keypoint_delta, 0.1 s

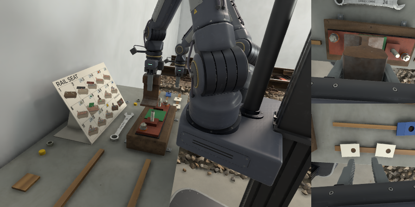R 169 367 1126, -1 100 -1, 8 1 100, 33. L 2 265 770, 0 100 -1, 21 1 98, 58. Base. Camera 514, 3 42 91, 100 -8 0

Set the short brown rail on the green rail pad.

R500500500500499499500499499 L522504516497499492500500512 B500500500
